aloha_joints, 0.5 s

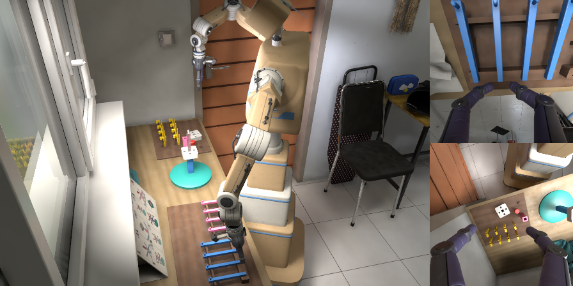R joints 118 27 -119 100 -70 21 63, 406 -239 350, 0 0 -100, -12 99 0, 90, tips 0 -53 146, 0 53 147. L joints 56 91 -127 88 -27 6 -158, 49 597 78, -14 -7 -99, 41 -91 0, 27, tips 0 23 146, 0 -21 146. Torso joints 599. Base. Camera -57 1467 1177, 18 -80 -57, -98 -22 -1
[0.976, 1.583, -2.213, 1.534, -0.473, 0.107, -2.749, 0.22, 0.000, 0.023, 0.146, 0.000, -0.021, 0.146, 2.052, 0.477, -2.079, 1.741, -1.220, 0.366, 1.099, 0.71, 0.000, -0.053, 0.146, 0.000, 0.053, 0.147, 0.599, 0.000, 0.000, 0.000]

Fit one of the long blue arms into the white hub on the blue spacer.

[0.888, 1.470, -2.263, 1.442, -0.329, 0.128, -2.684, 0.21, 0.000, 0.023, 0.147, 0.000, -0.021, 0.147, 2.052, 0.478, -2.079, 1.743, -1.220, 0.365, 1.099, 0.72, 0.000, -0.054, 0.146, 0.000, 0.053, 0.147, 0.599, 0.000, 0.000, 0.000]
